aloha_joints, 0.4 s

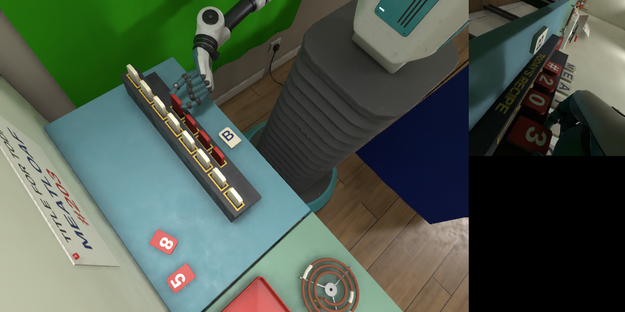R joints -19 37 101 -62 30 10, 437 -252 88, 96 -1 -29, 1 100 0, 22, tips 14 20 124, 14 70 125, 6 45 63, -10 42 56, -22 41 51. Torso joints 354. Base. Camera 653 120 738, -32 -22 -92, -76 64 11
[-0.335, 0.643, 1.770, -1.085, 0.525, 0.182, 0.23, 0.014, 0.020, 0.124, 0.014, 0.070, 0.125, 0.006, 0.045, 0.063, -0.010, 0.042, 0.056, -0.022, 0.041, 0.051, 0.354, 0.000, 0.000, 0.000]

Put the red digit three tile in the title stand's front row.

[-0.327, 0.602, 1.726, -1.073, 0.559, 0.114, 0.08, 0.016, 0.033, 0.122, 0.016, 0.058, 0.122, 0.006, 0.045, 0.063, -0.010, 0.043, 0.056, -0.021, 0.041, 0.052, 0.354, 0.000, 0.000, 0.000]
